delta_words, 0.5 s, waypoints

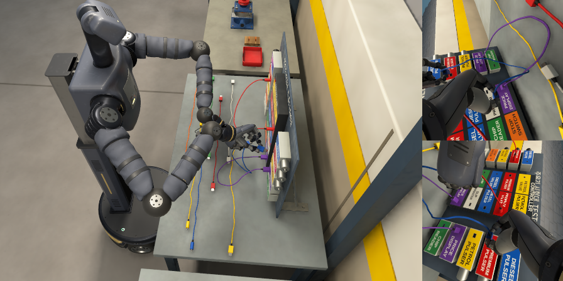R 183 991 759, 73 57 -37, 45 0 89, 6, tips 15 31 124, 16 60 125, 7 45 63, -10 42 57, -22 41 51. L 145 1131 882, 79 58 22, -27 0 96, 6, tips 16 -32 124, 16 -60 125, 7 -45 63, -11 -43 56, -22 -42 51. Base. Camera 1260, 0 78 62, 100 0 0

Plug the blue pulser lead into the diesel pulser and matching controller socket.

R right 12 up 58 near 12 ccw 18 close 6t502514496i502486495r500500500l500500500 L right 50 up 70 near 42 cw 16 close 6t500485495i502515495m500500500r501501500l500500500 B500500500
